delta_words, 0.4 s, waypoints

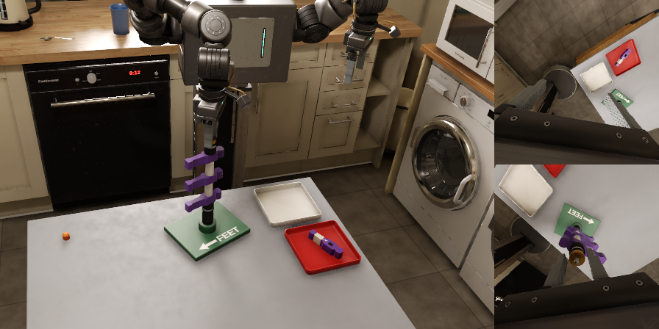R -42 722 1106, 0 100 0, -19 0 -98, 38. L 352 622 1345, 0 100 0, -44 0 -90, 110. Camera 1050, 4 58 81, 100 -7 0

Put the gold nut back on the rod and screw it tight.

R right 0 ccw 51 L right 0
